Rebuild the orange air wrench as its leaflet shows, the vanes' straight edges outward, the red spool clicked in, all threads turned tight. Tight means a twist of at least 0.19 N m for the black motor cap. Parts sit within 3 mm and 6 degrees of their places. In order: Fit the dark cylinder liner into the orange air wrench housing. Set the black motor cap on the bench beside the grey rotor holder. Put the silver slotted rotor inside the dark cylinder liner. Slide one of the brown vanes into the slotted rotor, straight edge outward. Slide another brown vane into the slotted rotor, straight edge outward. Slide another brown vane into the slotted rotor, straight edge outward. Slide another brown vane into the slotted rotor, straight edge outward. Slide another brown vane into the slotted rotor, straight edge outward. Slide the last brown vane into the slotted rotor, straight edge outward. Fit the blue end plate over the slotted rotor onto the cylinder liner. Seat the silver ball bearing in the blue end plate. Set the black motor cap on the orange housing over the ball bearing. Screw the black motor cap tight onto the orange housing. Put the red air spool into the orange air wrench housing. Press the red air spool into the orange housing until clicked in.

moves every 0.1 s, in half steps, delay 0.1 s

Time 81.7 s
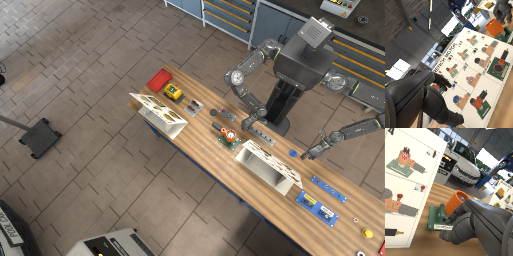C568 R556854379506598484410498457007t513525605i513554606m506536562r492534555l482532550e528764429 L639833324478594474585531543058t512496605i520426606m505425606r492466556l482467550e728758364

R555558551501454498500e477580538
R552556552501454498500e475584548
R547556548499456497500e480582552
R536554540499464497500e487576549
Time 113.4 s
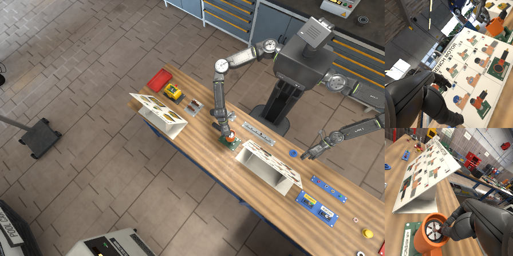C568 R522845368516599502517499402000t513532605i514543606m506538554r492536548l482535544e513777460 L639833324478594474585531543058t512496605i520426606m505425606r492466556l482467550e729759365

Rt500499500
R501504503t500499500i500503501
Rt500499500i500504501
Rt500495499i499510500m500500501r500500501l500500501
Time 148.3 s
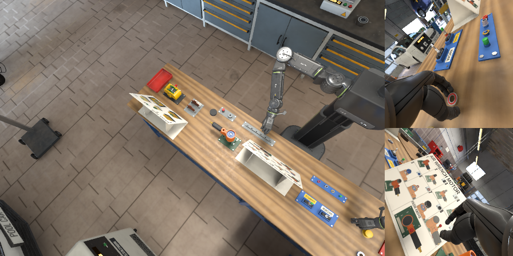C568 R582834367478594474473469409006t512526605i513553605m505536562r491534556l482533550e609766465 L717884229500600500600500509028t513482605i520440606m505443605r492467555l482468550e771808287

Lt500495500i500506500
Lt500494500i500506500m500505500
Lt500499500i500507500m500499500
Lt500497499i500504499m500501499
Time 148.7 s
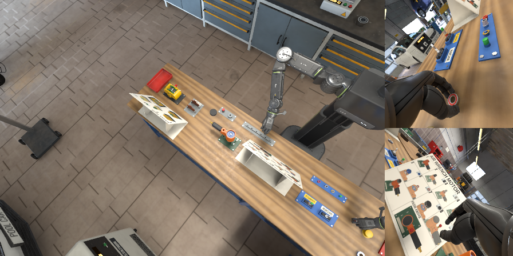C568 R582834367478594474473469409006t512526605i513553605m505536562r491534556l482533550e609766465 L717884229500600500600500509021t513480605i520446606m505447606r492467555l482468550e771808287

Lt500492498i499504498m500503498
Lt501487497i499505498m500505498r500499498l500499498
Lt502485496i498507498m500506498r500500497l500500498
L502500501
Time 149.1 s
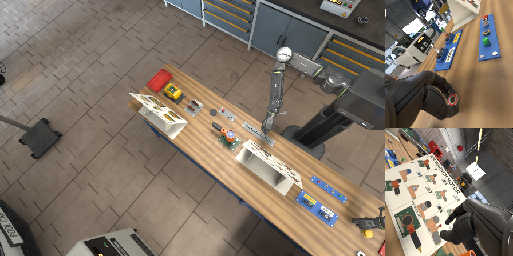C568 R582834367478594474473469409006t512526605i513553605m505536562r491534556l482533550e609766465 L717884229500600500600500509020t512479605i520447605m505447605r492466554l482467549e771808287

L502490501t502486497r500500498l501500498
L501476503500498500500r500500498
L503458507498494503500
L503438517494488508500r500500498l500500498
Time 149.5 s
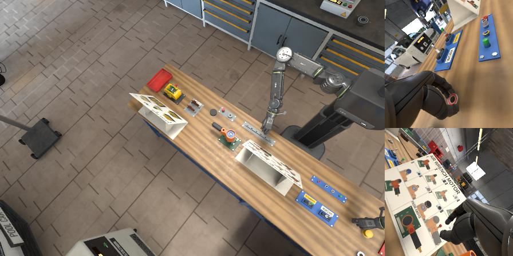C568 R582834366478594474473469409006t512526605i513553605m505536562r491534556l482533550e609766465 L717882229500600500600500509019t513479605i520446606m506447605r492467552l483467547e773806287

L503414535491482513500e593436516
L502394552488476518500e607408516
L499382567487474520500r500499498l500499498
L497388570488474521500
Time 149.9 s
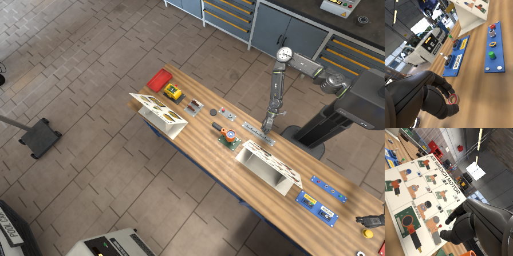C568 R582834367478594474473469409006t512526605i513553605m505536562r491534556l482533550e609766465 L717868234494600493598508520019t513478605i520446606m506447605r492467550l482467545e790793289

L494410560492480516500
L494436546494486513500
L495454533496490509500t501487497r500499499l500499499
L497460527496492509500
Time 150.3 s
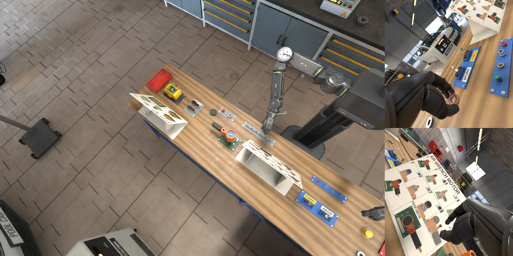C568 R582834367478594474473469409006t512526605i513553605m505536562r491534556l482533550e609766465 L716855242487598487594516530019t513478605i520446606m506447605r492466548l482466543e797779290

L500462526496492507500
L499462531496492507500
L498460532496492507500r499499499
L496460531496492507500
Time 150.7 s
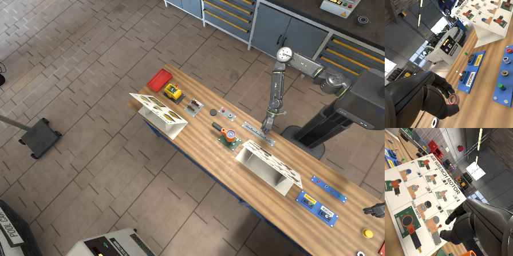C568 R582834367478594474473469409006t512526605i513553605m505536562r491534556l482533550e609766465 L716848246484597483592521534019t513479605i520446606m506447605r492465547l482465543e798767289

L497460529496492507500
L498460528494490508500
L501460527494490508500
L501460527494490508500e508468513
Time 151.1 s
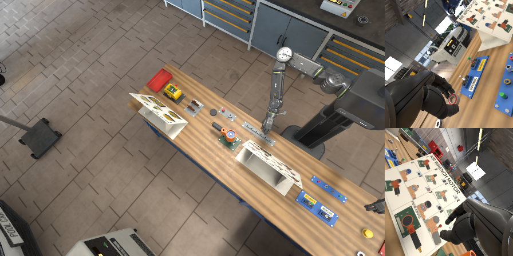C568 R582834367478594474473469409006t512526605i513553605m505536562r491534556l482533550e609766465 L715842250481596480589525538019t513479605i520446606m506447605r491464547l482465542e800761291

L501458527493490507500
L500454529493490507500
L499462523494492506500
hold
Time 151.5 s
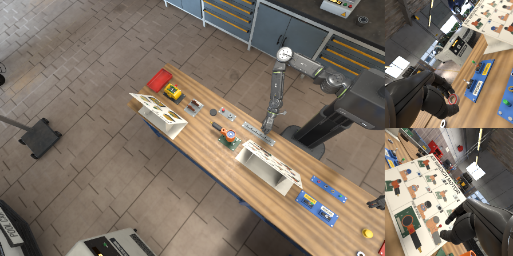C568 R582834367478594474473469409006t512526605i513553605m505536562r491534556l482533550e609766465 L715835254479594475585531542019t513479605i520446606m506447605r491464547l482465542e802756293

hold
L502498501
hold
hold
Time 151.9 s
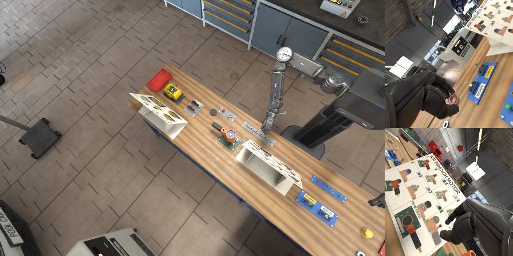C568 R582834367478594474473469409006t512526605i513553605m505536562r491534556l482533550e609766465 L715833255478594474585532543019t513479605i520446606m506447605r491464547l482465542e802755294

B500499500
B500493500
B501485500
B501475500
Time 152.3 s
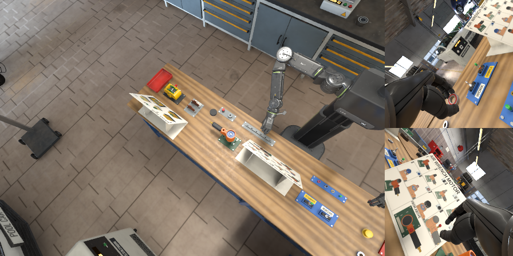C568 R581833368478594474473469409006t512526605i513553605m505536562r491534556l482533550e606766467 L714833256478594474585532543019t513479605i520446606m506447605r491464547l482465542e800755295

B501466499
B502458499
B502451500
B502444500
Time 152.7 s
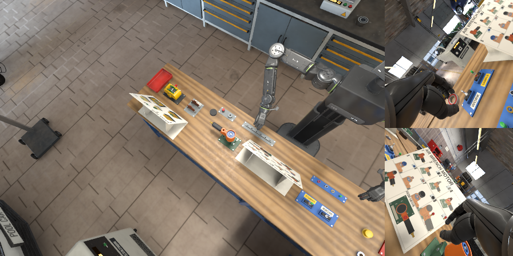C568 R567834378478594474473469409006t512526605i513553605m505536562r491534556l482533550e594766477 L700833267478594474585532543019t513479605i520446606m506447605r491464547l482465542e787755305

B502439499
B503435499
B503433499
B503432500
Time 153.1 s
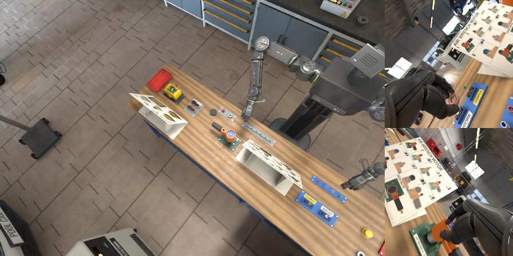C568 R547834395478594474473469409006t512526605i513553605m505536562r491534556l482533550e573766493 L679833283478594474585532542019t513479605i520446606m506447605r491464547l482465542e766755321

B503432499
B503433499
B502436499
B502440500
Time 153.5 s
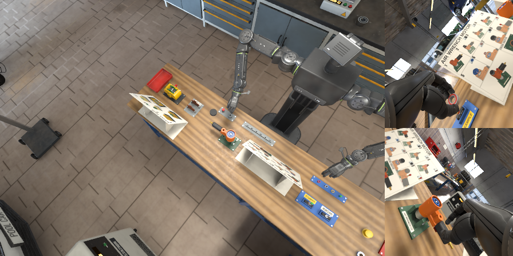C568 R524834412478594474472469409006t512526605i513553605m505536562r491534556l482533550e552766510 L656833300478594474585532542019t513479605i520446606m506447605r491464547l482465542e744755338

B502446500
B502453500
B502460499
B501468499
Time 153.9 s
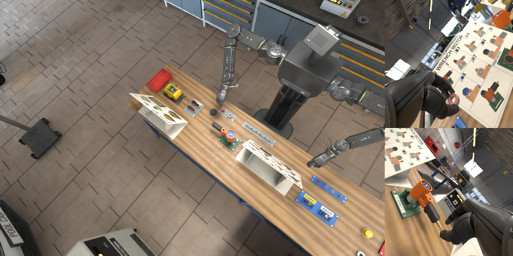C568 R508834425478594474472468409006t512526605i513553605m505536562r491534556l482533550e536766523 L640833313478594474585532542019t513479605i520446606m506447605r491464547l482465542e728755350

B501477500
B501487500
hold
hold
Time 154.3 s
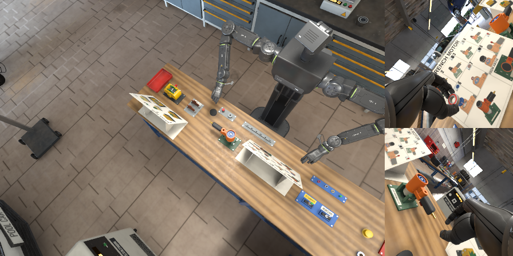C568 R503834429478594474472468409006t512526605i513553605m505536562r491534556l482533550e531766527 L635833317478594474585532542019t513479605i520446606m506447605r491464547l482465542e723755354

hold
hold
hold
hold
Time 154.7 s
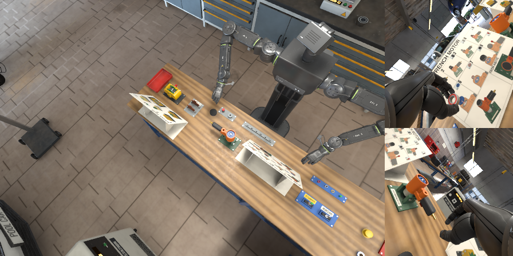C568 R504834428478594474472469409006t512526605i513553605m505536562r491534556l482533550e531766527 L636833316478594474585532542019t513479605i520446606m506447605r491464547l482465542e723755354

Rt500499500i500501500
Rt500493501i500508502m499501507
Rt500481502i502520502m499506523 Lt500487497i500507498m499506498
Rt500471500i504529500m498528538
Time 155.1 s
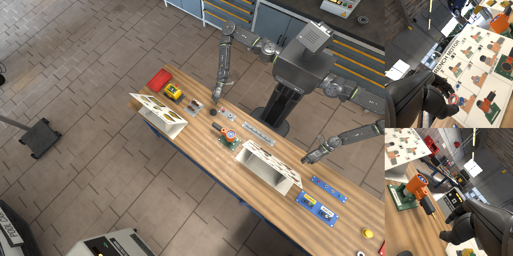C568 R503834428478594474472469409018t512519606i513562607m504536571r491534556l482533550e531766527 L635833316478594474585532542019t512479605i520446606m505447605r491464547l482465542e723755354

Rt500471497i504525497m501548534
Ri502517497m501541520
Ri504507498m501527504
Rm500513500
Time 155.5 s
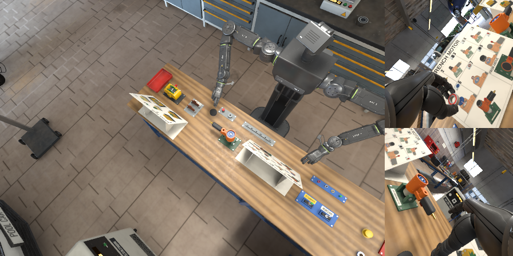C568 R503834428478594474472469409081t512491604i518588605m505583606r491534556l482533550e531766527 L635833316478594474585532542019t511478605i521447606m505448605r491464547l482465542e723755354

hold
hold
hold
Lt503488497
hold
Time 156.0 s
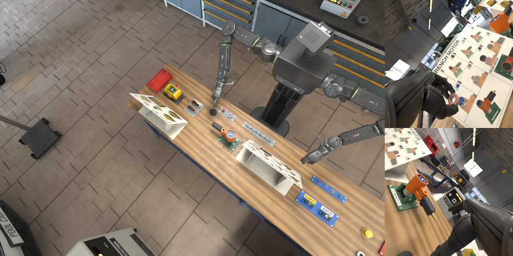C568 R504834428478594474472469409081t512490603i520589604m505590606r491534556l482533550e531766527 L635833316478594474585532542019t511478605i521447606m505448605r491464547l482465542e723755354

hold
hold
hold
hold
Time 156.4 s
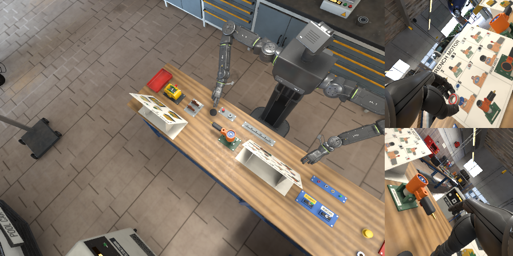C568 R504834428478594474472469409081t512490603i520589604m505590606r491534556l482533550e531766527 L635833316478594474585532542019t513478605i521446606m505448605r491464547l482465542e723755354

hold
hold
hold
hold
hold
hold
hold
hold
hold
hold
hold
Li498507498
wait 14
Li498508498
hold
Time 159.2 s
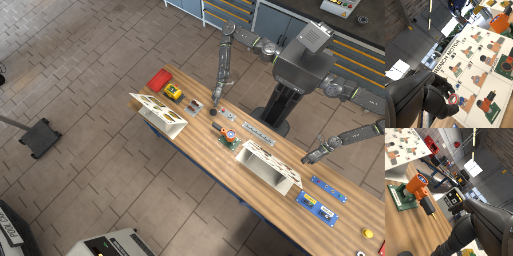C568 R503834428478594474472469409081t512490603i520589604m505590606r491534556l482533550e531766527 L635833316478594474585532542019t513478605i521446606m505448605r491464547l482465542e723755354

hold
hold
hold
R496520502504494498500t500507502i500496501m500498500 L481500511
R492542505509488494500i500494501m500495500 L459500523
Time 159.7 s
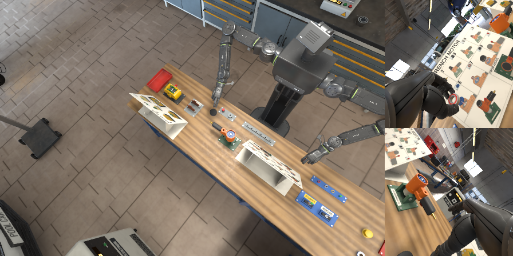C568 R503834428478594474472469409081t512490603i520589604m505590606r491534556l482533550e530766526 L635833316478594474585532542019t513478605i521446606m504448605r491464547l482465542e723755354

R487562506513482492500t500506501i500494501 L439502532
R483572504515478488500i500497500m500496500 L428502537
R483576504515476488500i499500500m501500500 L427502539
R483574504517478489500t500504501i500498500m500498500r500500499l500500499 L429500540
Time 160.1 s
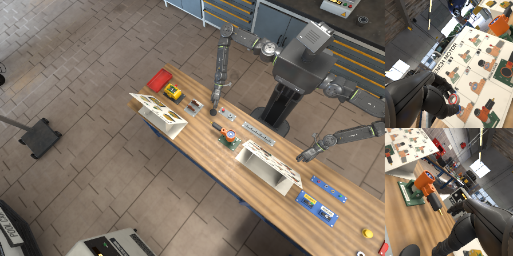C568 R501844429486597479481477405074t512497605i520582606m505585606r491534556l482533550e525766520 L626833321478594474585532542019t513478605i521446606m504448605r491464547l482465542e720765350

R485570505515480491500t501500500i500500499m500499500r501500500l501500500 L433500537
R485564505514480493500t500501500i500501500m500500499r501500500l501500500 L436500537
R487566506514480493500t500505500i500499500m500498500r500500499l500500499 L434500536
R483580504517476492500t500499500i500499500m501500500r499500500l499500500 L418500542
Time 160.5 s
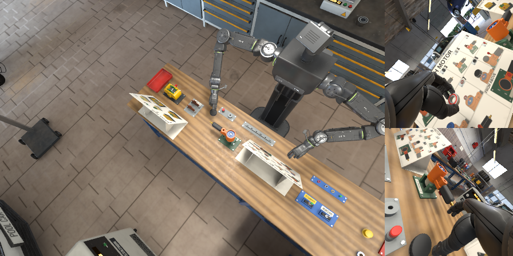C568 R499856430493599487491486401072t513498605i520583605m505584605r492534555l483533550e520770513 L614834327478594474585531542019t513478605i521446606m504448605r491464547l482465542e715778347

R482594502520472491500i500499500m500498500 L398498551
R484594502520474491500i500501500r500500501l500500501 L381498559503502499500
R489578502514480493500 L373498563505504496500
R496548502509488497500 L372498565510506492500e354596482
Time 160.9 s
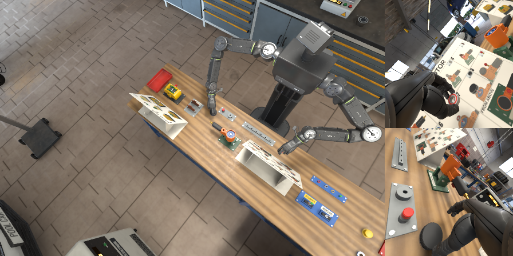C568 R496871431499600497505497400072t513497605i520581605m505582605r492534555l482533550e516778503 L597834335478594475585531542019t513478605i521446606m504448605r491464547l482465542e699798344

R501522503 L374496566511506490500e345574485
L375496564512508489500
L373496563512508489500
L373498563512508489500t500488497i498509497m501505498
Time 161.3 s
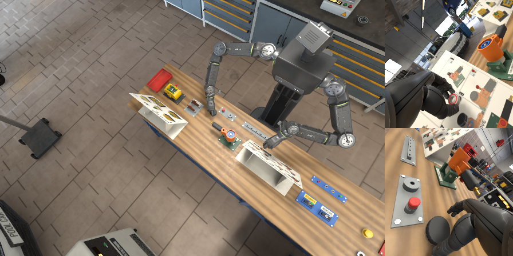C568 R496875431501600500509500400072t513497605i520582605m505582605r492534556l482533550e515780501 L579834344483596480588524541019t513478605i521446606m504448605r491464547l482465542e680807342

L373498563512508489500
L373498563512508489500e346498517
L373502563514508490500e350466507
L374504561514506490500e356450509
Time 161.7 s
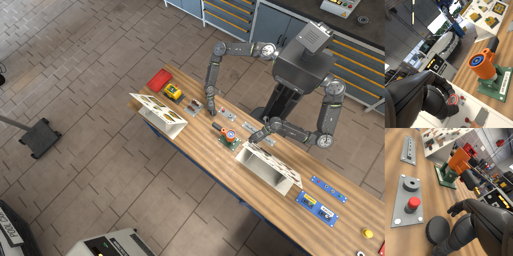C568 R496875431500600500509500400072t513497605i520582605m505582605r492534556l482533550e515780501 L555834356490599489592514538019t512479605i520447606m506448605r491464547l482465542e648810345

L375508560512506489500e361444519
L382514557512506489500e368438526
L390522552511506490500e382440535
L418532538509504494500e413460534
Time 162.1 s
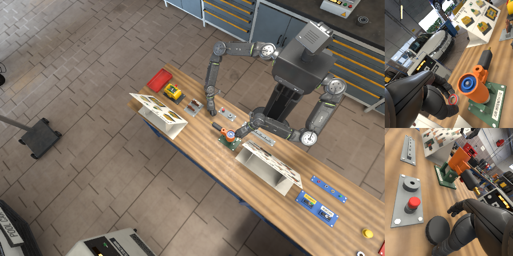C568 R496875431500600500509500400072t513497605i520582605m505582605r492534556l482533550e515780501 L534836366497600496594504535019t512479605i520447606m506448605r491464547l482465542e626800349

L450536522507502497500t502487497i498507498
L480528509
L497516501
L504506498
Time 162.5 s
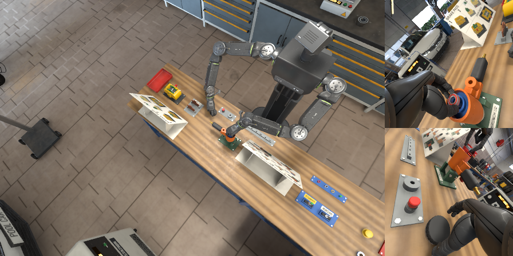C568 R496875431500600500509500400072t513497605i520582605m505582605r492534556l482533550e515780501 L525842370500600499594500534019t512479605i519447606m506448605r491464547l482465542e619799352

hold
R502500501
L503500499500500500500
hold
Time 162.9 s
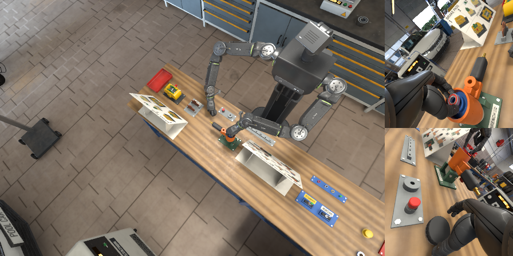C568 R496876431500600500509500400072t513497605i520582605m505582605r492534556l482533550e515780501 L525842370500600500594500534019t512479605i519447606m506448605r491464547l482465542e619799353

hold
hold
hold
R504496498 L506496499
hold
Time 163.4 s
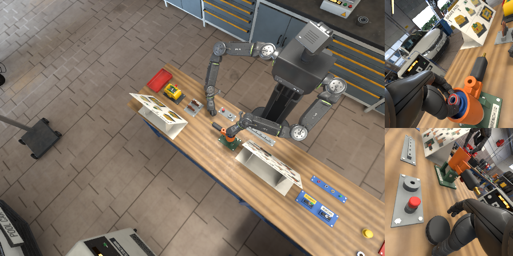C568 R496876431500600500509500400072t513497605i520582605m505582605r492534556l482533550e515780501 L525842370500600500594500534019t512479605i519447606m506448605r491464547l482465542e620799352

hold
R503496499
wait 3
L504506498503500499500
L503512495506500499500
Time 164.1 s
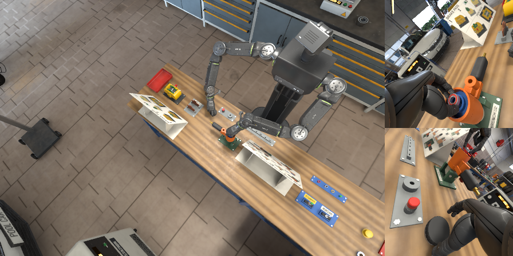C568 R496875431500600500509500400072t513497605i520582605m505582605r492534556l482533550e515780501 L526842370500600500594500534019t512479605i519447606m506448605r491464547l482465542e620799352

L503516495
L503514495
L504510498502500501500
hold
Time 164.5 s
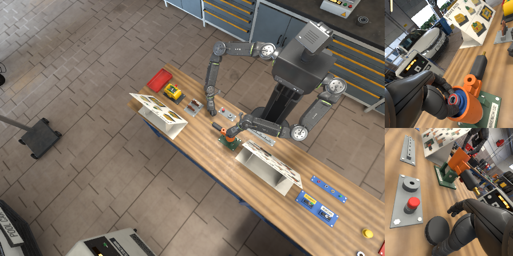C568 R496875431500600500509500400072t513497605i520582605m505582605r492534556l482533550e515780501 L526845369501600502594499534019t512479605i519447606m506448605r491464547l482465542e620800353

hold
hold
Lt501493499i500504499m500503499
L504496501t499500500i500501500m500501500
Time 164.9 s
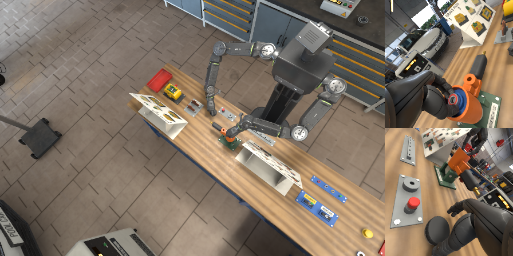C568 R496875431500600500509500400072t513497605i520582605m505582605r492534556l482533550e515780501 L526845369500600502594499534020t512479605i519447606m506448605r491464547l482465542e620800353

Lt500501500i500499500m500499500
L502492501t500501500i500498500m500498500
L502486501t500501500i500497500m500497500
L502480501t500502500i500497500m500497500
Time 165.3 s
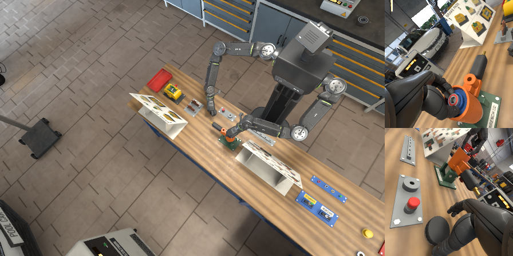C568 R496875431500600500509500400072t513497605i520582605m505582605r492534556l482533550e515780501 L526844369500600503594499534024t512482605i520445606m506446605r491464547l482465542e620800352

L504482501t500505500i500493500m500493500r500500502l500501503
Lt500502499m500493500r500501503
Lr500502506l500502505
Lr500501503l500501502
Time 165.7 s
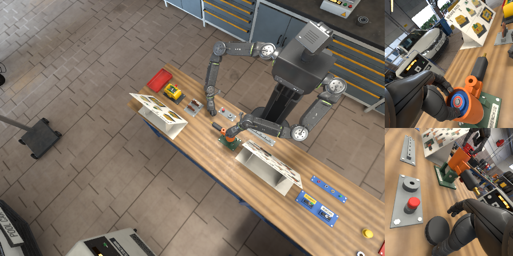C568 R496875431500600500509500400072t513497605i520582605m505582605r492534556l482533550e515780501 L526842369500600503594499534033t512484605i520438606m506439605r491465549l481466545e620799352

hold
Lr500500502l501500501
R504506501
R508518498
R509528497 Lr500500502l500500501
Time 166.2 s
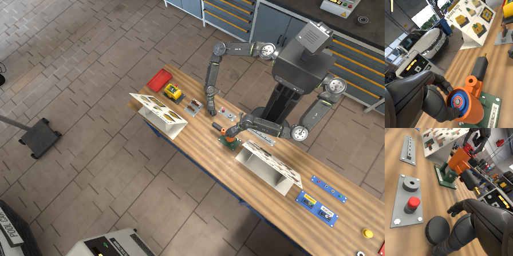C568 R496876431500600500509500400072t513497605i520582605m505582605r492534556l482533550e515780501 L526842369500600503594499534033t512484604i520438606m506438605r491466553l482467548e620799352

R507532497 Ll500500501
R504528501 Ll500500501
Ll500500501
hold
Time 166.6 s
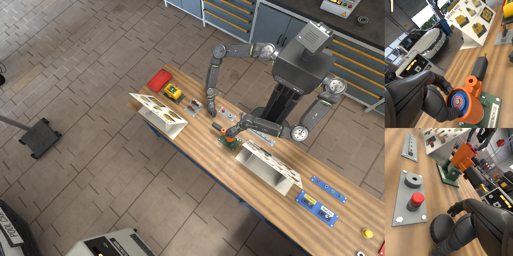C568 R496881430501600500509500400072t513497605i520582605m505582605r492534556l482533550e516784499 L526842369500600503594499534033t512484604i520438606m506438605r491466555l482467549e620799352

Ll501500501
R503498499
hold
Rt500501500i500498500m500497500
Rt500503500i500495500m500495500
Rm500495500
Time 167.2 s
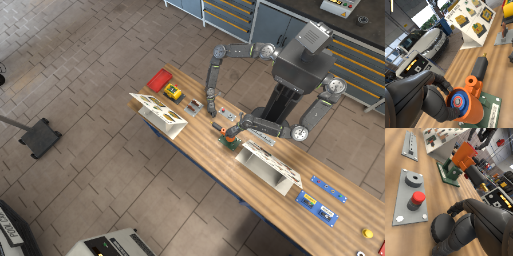C568 R496882430500600500509500400070t513498605i520580605m505580605r492534556l482533550e516784499 L526842369500600503594499534033t512484604i520438606m506438605r491466555l482467550e620799352

Rt500503500i500496500m500495500
Rt500503500i500496500m500495500
Ri500495500m500495500
Rt500503499i500496500m500495500
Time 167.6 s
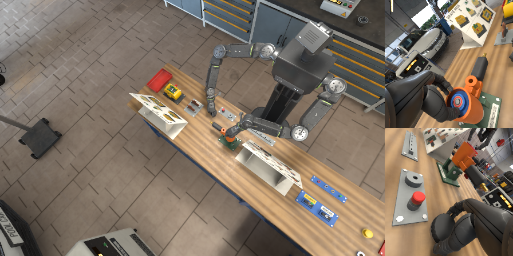C568 R496882430500600500509500400058t513502605i520573605m505573605r492534556l482533550e516784499 L526842369500600503594499534033t512484604i520438606m506438605r491466555l482467550e620799352

Ri500495500m500495500
Rt500503500i500495500m500498500
Rt500502500i501500500
Rt500510501i500498500m500497500r500500499l500500499
Rt501517500i499495500m500494499r500500497l501500498
Rt501521499i499491500m500491499 L504496501
R503488499m500491498l501500498 L513480494
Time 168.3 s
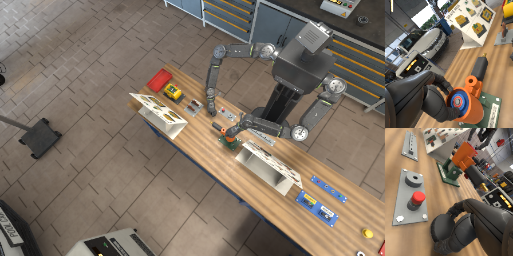C568 R496882430500600500509500400054t513505605i520571605m505571605r492534554l482533549e516784499 L526842369500600503594499534033t512484604i520438606m506438605r491466555l482467550e620799352

R503478499499498502500i499490499m500490498r500500498l500500498 L529464488498498503500
R503464499499492502500r500500498 L557450475495498504500
R506454499500486500500r500500498l500500498 L587448461493496507500
R508436491500474500500 L611452450493496507500e599490436
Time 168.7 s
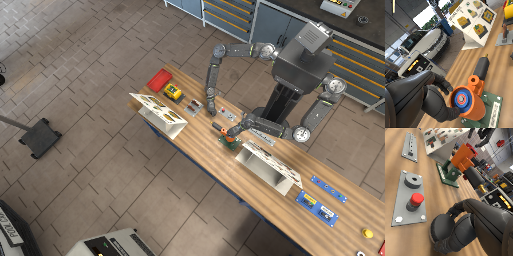C568 R496878430500600499511499401053t513505605i520571605m505570605r492533551l482533547e516782501 L531837367499600501594501534034t512484604i520438606m506438605r491466555l482467550e627798346

R513422484502466501500r500500498l501501498 L624460445493496507500e612488437
R519412471500458500500 L630466444491496506500e623486444
R522410462500454500500 L631472442491496506500e629486452
R526414453500452500500r500501498l500500498 L631476442491496506500e634484463
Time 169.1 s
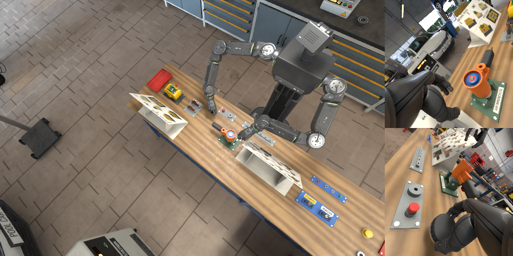C568 R498866427500600500529500404053t513505605i520571605m505570605r492533550l483534545e515777502 L550830357493600496593508536034t512484604i520438606m506438605r491466555l482467550e647796337

R530420443500450500500 L632480440491496506500e640478472
R535426435500450500500 L632484440491496506500
R539432430500450500500 L632488440491494506500
R542438425500452500500 L632490440493494507500
